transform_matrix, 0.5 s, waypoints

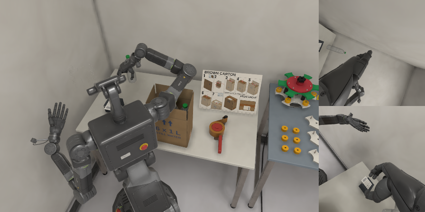R 404 -202 1181, 3 5 -100, 45 89 5, 42, tips 15 18 124, 24 75 125, 7 75 125, -10 41 66, -22 39 59. L 346 252 1219, 12 -48 87, -92 27 27, 29, tips 56 -104 74, 26 -141 100, 4 -154 102, -18 -145 97, -40 -123 85. Base. Camera -814 166 2228, 62 -29 -73, -49 -87 -7
right matrix: -0.894 0.447 0.028 0.404 0.448 0.893 0.046 -0.202 -0.005 0.054 -0.999 1.181; gripper: 0.042; thumb: 0.015 0.018 0.124; index: 0.024 0.075 0.125; middle: 0.007 0.075 0.125; ring: -0.010 0.041 0.066; little: -0.022 0.039 0.059
left matrix: 0.365 -0.924 0.115 0.346 0.834 0.270 -0.481 0.252 0.413 0.272 0.869 1.219; gripper: 0.029; thumb: 0.056 -0.104 0.074; index: 0.026 -0.141 0.100; middle: 0.004 -0.154 0.102; ring: -0.018 -0.145 0.097; little: -0.040 -0.123 0.085
base: 0.000 0.000 0.000

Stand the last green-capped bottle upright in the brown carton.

right matrix: -0.894 0.448 0.028 0.405 0.448 0.893 0.046 -0.203 -0.004 0.054 -0.999 1.180; gripper: 0.043; thumb: 0.015 0.019 0.124; middle: 0.007 0.076 0.125; little: -0.021 0.039 0.059
left matrix: 0.366 -0.924 0.115 0.347 0.834 0.270 -0.481 0.251 0.413 0.272 0.869 1.219; gripper: 0.028; thumb: 0.055 -0.104 0.074; index: 0.027 -0.144 0.097
base: 0.055 -0.013 0.302
